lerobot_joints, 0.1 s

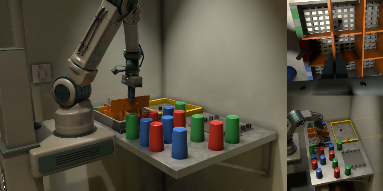R joints -124 -32 -97 135 -37 47 53, 373 97 116, -3 9 -100, -1 100 9, 3. Torso joints 572. Base. Camera -288 -1002 413, 54 81 -21, 83 -56 -3
{"j1.pos": -123.9, "j2.pos": -31.9, "j3.pos": -96.6, "j4.pos": 135.0, "j5.pos": -37.4, "j6.pos": 47.1, "j7.pos": 53.0, "grip.pos": 3, "t1.pos": 571.7, "forward.pos": 0.0, "left.pos": 0.0, "turn_left.pos": 0.0}

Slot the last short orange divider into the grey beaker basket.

{"j1.pos": -127.0, "j2.pos": -32.4, "j3.pos": -100.2, "j4.pos": 135.7, "j5.pos": -39.4, "j6.pos": 44.9, "j7.pos": 54.5, "grip.pos": 0, "t1.pos": 571.7, "forward.pos": 0.1, "left.pos": 0.0, "turn_left.pos": 0.0}
